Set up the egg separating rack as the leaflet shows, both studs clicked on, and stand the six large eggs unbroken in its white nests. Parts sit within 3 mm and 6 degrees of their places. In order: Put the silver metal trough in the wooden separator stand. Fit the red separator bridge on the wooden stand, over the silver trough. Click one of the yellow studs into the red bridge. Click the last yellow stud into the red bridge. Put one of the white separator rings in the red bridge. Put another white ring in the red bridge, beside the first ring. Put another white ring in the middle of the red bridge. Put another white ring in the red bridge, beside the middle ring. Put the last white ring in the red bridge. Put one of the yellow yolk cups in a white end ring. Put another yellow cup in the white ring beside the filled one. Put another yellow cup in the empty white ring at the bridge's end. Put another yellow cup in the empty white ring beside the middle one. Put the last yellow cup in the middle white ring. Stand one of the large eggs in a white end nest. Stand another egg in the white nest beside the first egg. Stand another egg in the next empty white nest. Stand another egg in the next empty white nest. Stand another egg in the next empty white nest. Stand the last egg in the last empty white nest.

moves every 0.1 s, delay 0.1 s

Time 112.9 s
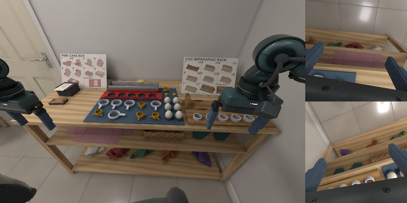C536 R556569312500600501402500518110e618525270 L394579324500600499402500518110e366531255 E510536

hold
B502501503
B508502512
B516505524
B524508535
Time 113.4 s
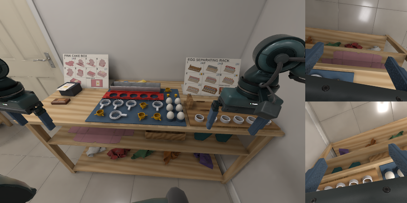C536 R556569312500600501402500518110e617525270 L393579324499600500402500518110e366531255 E510536

B531510545
B537512554
B542514562
B546516567
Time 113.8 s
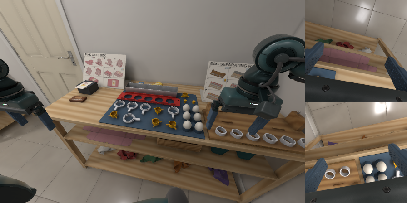C536 R556569312500600501402500518110e619525264 L393579324500600500402500518110e367531256 E510536

B549517572
B550518575
B550519576
B550518575
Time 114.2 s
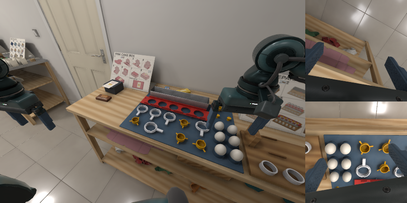C536 R556569312500600501402500518110e617525270 L393579324500600500402500518110e366531255 E510536

B548517572
B544515566
B540514560
B534512551
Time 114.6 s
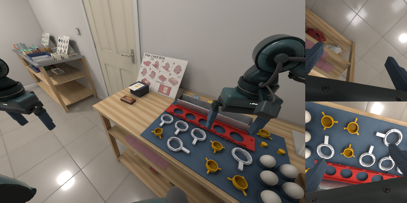C536 R556569312500600500402500518110e618525269 L394579324500600500402500518110e366531255 E510536

B528509542
B522507533
B514504521
B506502509
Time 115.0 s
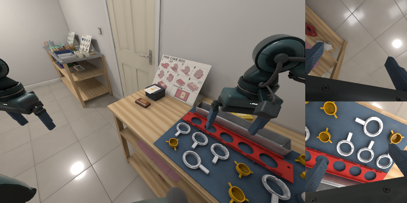C536 R556569312500600500402500518110e618525269 L394579323500600499402500518110e366531254 E510536

hold
hold
hold
hold
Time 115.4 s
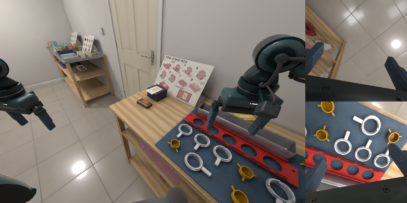C536 R556569312500600501402500518110e618525270 L394579324500600500402500518110e366531255 E510536

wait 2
E495500
E474500
E442499
E409499
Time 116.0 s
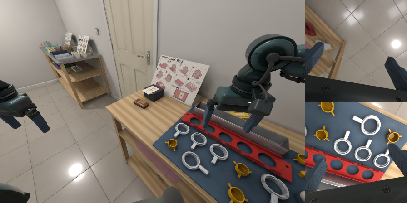C536 R544569319500600501400500504110e611525287 L381579307500600499400500503110e364531235 E502536

E388498
E384498
E399499
E430499
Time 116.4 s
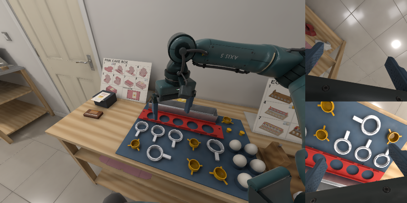C536 R504569331500600501408500461110e578525329 L361579252500600499408500461110e376531179 E477536

hold
hold
hold
hold
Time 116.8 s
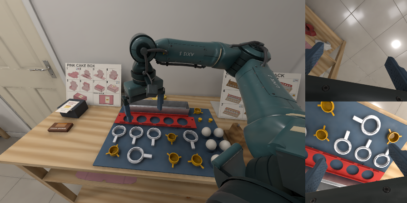C536 R491569331500600501414500450110e565525339 L360579234500600499414500449110e384531164 E469535

hold
hold
R500500500500500500487
hold
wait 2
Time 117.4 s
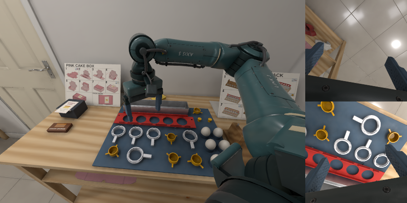C536 R491569331500600501414500450097e565525339 L360579234500600499414500449110e384531164 E469535

hold
R504502505
R509505513500501500500
R516508522500508500500
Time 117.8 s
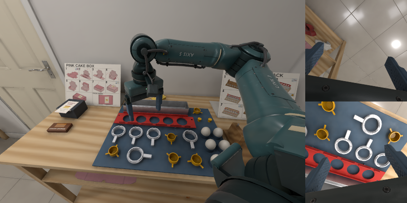C536 R494571335500600500413500452097e567526339 L360579234500600499414500449110e384531164 E469535

R521511530500518500500
R523512533500526500500
R523512532500530500500
R522512531500532500500
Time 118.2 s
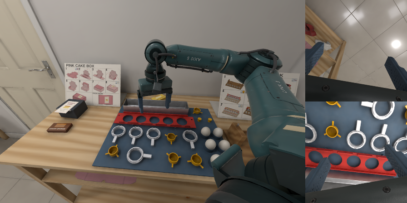C536 R503576347499600500401499484097e576531336 L360579234500600499414500449110e384531164 E469535

R522512531500534500500e516504493
R522512531500533500500
R521511531501533500500
R521512531500533499500
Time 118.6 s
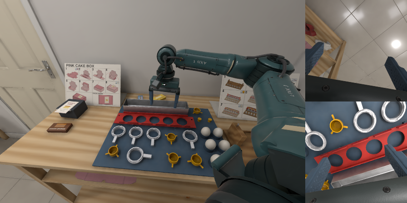C536 R514582363499600500409499541097e582533334 L360579234500600499414500449110e384531164 E469535

R522512531500533499500
R522512531500533500500
R522512531501533500500
R522512531501533500500
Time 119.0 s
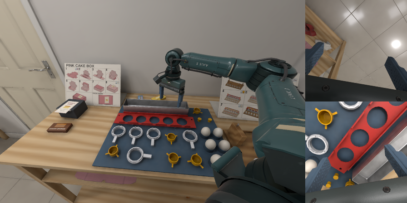C536 R524587377500600500441500581097e584536333 L360579234500600499414500449110e384531164 E469535

R522513532500533500500
R522514531500533500500e497501502
R521513530500533499500
R521514531501530499500
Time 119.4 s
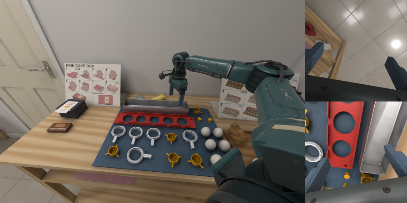C536 R534593391500600499489501599097e583537334 L360579234500600499414500449110e384531164 E469535

R522516532501524500500
R519515527501515500500
R514513519500507500500
R507508510
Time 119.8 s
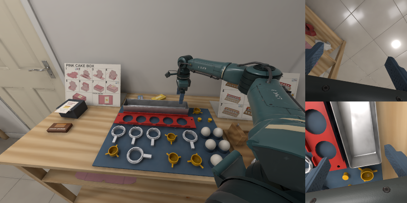C536 R541599400500600499509501600097e579540336 L360579234500600499414500449110e384531164 E469535

R502503504
hold
hold
R498500500
R490501500
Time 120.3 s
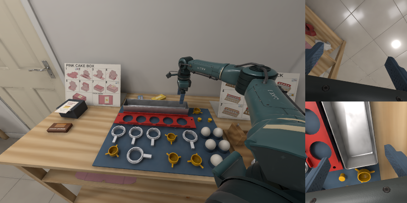C536 R541600401500600500508500600097e578540336 L360579234500600499414500449110e384531164 E469535

R479503501
R468505503
R461507503
R458507503
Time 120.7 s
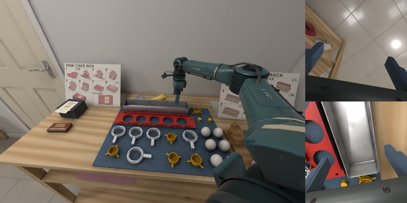C536 R530601402500600500508500600097e569541340 L360579234500600499414500449110e384531164 E469535

R458507503501500500500
R458509503
R460513503
R468520503
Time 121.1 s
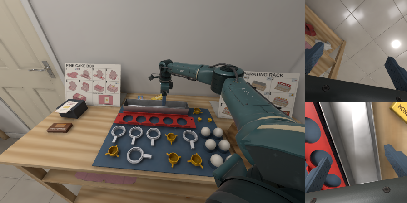C536 R512605404500600500508500600097e554543344 L360579234500600499414500449110e384531164 E469535

R478527502
R489525501
R497518500501500500500
R500510500
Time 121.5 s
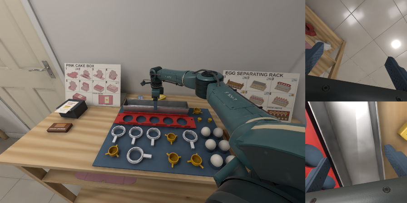C536 R504615404500600500508500600097e547548344 L360579234500600499414500449110e384531164 E469535

R500505500
R500502500
hold
R501500500500500500476
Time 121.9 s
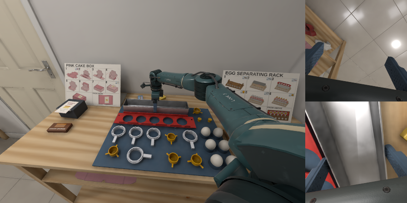C536 R503618404500600501508499600097e547549344 L360579234500600499414500449110e384531164 E469535

hold
R500500500
hold
hold
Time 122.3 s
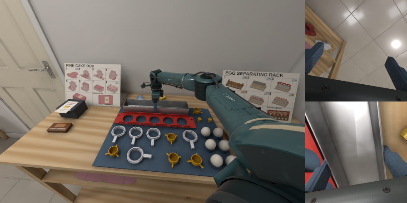C536 R504618404500600501508499600085e547549344 L360579234500600499414500449110e384531164 E469535

hold
R500492500
R502482499
R509470497e516482500
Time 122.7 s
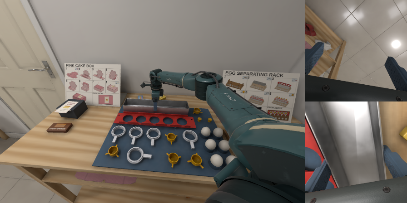C536 R504614404500600501508499600085e548547344 L360579234500600499414500449110e384531163 E469535

R519463492e528478498
R534463486e545480493
R546467482e554485488
R553473479e556489483
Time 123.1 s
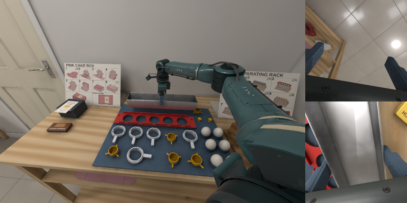C536 R521598397500600501508499600085e566539341 L360580234500600499414500449110e384531163 E469535

R555479478e554494478
R556483477e551497474
R556485477
R558489476
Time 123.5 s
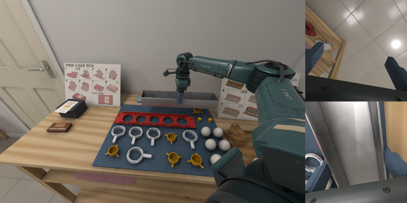C536 R542591388500600501508499600085e589537329 L360579234500600499414500449110e384531164 E469535

R557490477
R558491477
R558492477
R558493476
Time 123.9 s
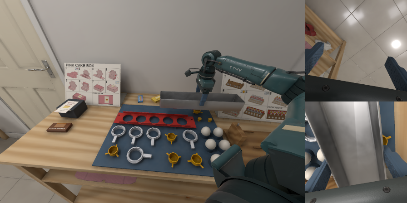C536 R568588378500600501508499600085e606542314 L360579234500600499414500449110e384531164 E469535

R558494476
R558495477
R558496477
R558496477
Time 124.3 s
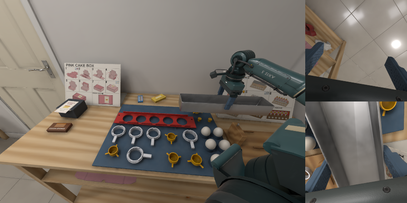C536 R597586366500600501508499600085e615547297 L360579234500600499414500449110e384531164 E469535

R558497477
R558498477499500500500
R557498477e508492472
R557498477e507484473
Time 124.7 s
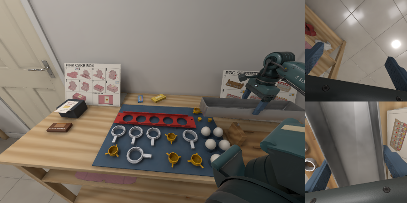C536 R622586356499600500507500600085e620549284 L360579234500600499414500449110e384531163 E469535

R558498477e505484477
R558499477
R556500477
R552503479
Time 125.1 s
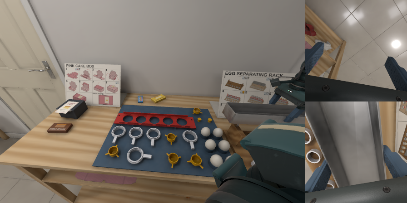C536 R645586346499600500507500600085e621544277 L360580234500600499414500449110e384531163 E469535

R545507482
R530511489
R515512495e500505501
R505507499
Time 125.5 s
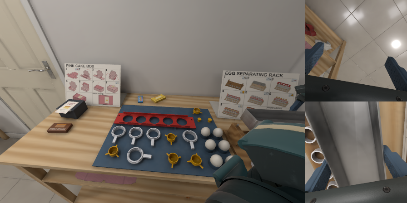C536 R659591341500600500508500600085e621544276 L360579234500600499414500449110e384531164 E469535

hold
R500499500
hold
hold
hold
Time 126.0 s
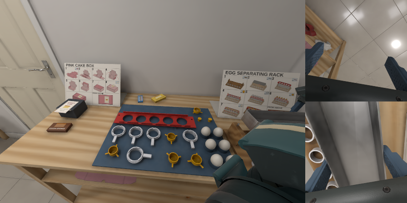C536 R659591341500600500508500600085e621544277 L360579234500600499414500449110e384531164 E469535

R499500499
R498508497501501500500
R499518495
R500525497
R500528499
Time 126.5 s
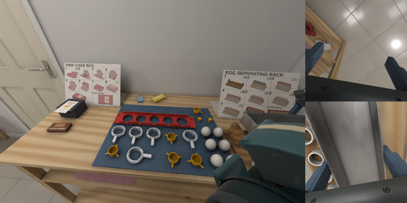C536 R659597339500600501509499600085e621546274 L360579234500600499414500449110e384531164 E469535

R500529500e499509499
R500528500e499510501
R500522500e499508502
R499515500
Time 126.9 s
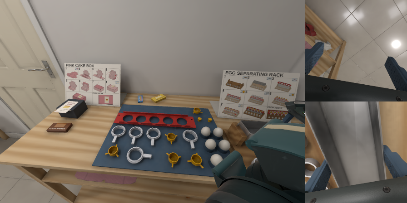C536 R659611339500600500509500600085e621550275 L360579234500600499414500449110e383531164 E469535

R499510500
R500507500
R500503500
hold
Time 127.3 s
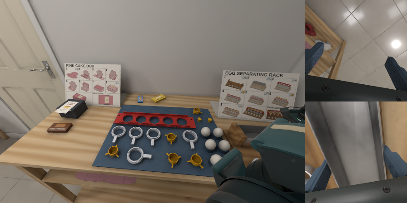C536 R659616340500600500509500600085e621551275 L360580234500600499414500449110e384531164 E469535

hold
R500500500500500500510
hold
hold
